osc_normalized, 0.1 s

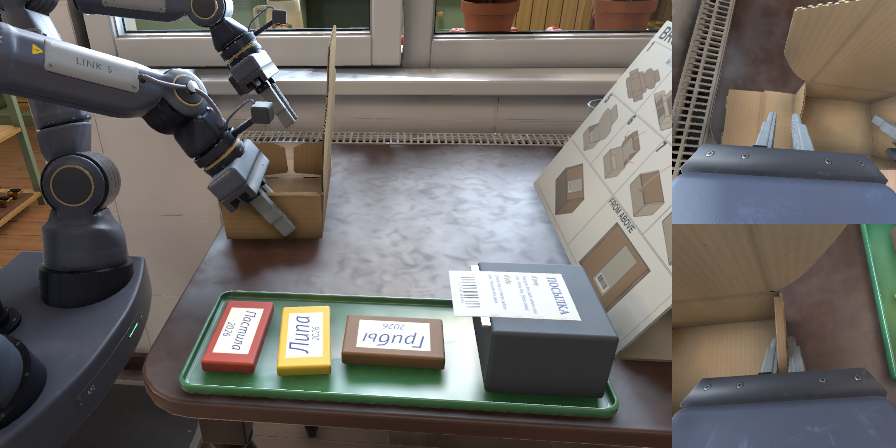R 459 56 25, 59 5 -80, 8 -100 -1, 9. L 417 305 99, 55 -8 -83, 6 -99 13, 22. Base. Camera 630 -631 410, -12 87 -48, 99 13 -3

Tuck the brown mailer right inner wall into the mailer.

[0.055, -0.087, 0.001, -0.002, 0.002, -0.021, 1.00, 0.046, 0.052, 0.007, -0.078, 0.076, -0.036, 0.55, 0.000, 0.000, 0.000]
